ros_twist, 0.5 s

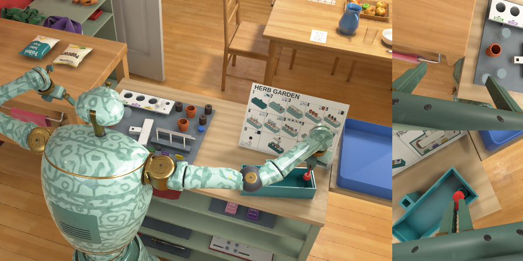R 395 -753 169, 18 -2 -98, -24 -97 -2, 6. L 361 331 226, 44 0 -90, 0 -100 0, 110. Base. Camera -709 -620 1391, 67 21 -72, 31 -95 2

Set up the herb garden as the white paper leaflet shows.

right_twist: {linear: {x: -0.015, y: -0.007, z: -0.019}, angular: {x: -0.02, y: 0.03, z: -0.01}}
right_gripper: {position: 0.000}
left_twist: {linear: {x: 0.000, y: 0.000, z: 0.000}, angular: {x: 0.00, y: 0.00, z: 0.00}}
left_gripper: {position: 0.110}
cmd_vel: {linear: {x: 0.000, y: 0.000}, angular: {z: 0.000}}
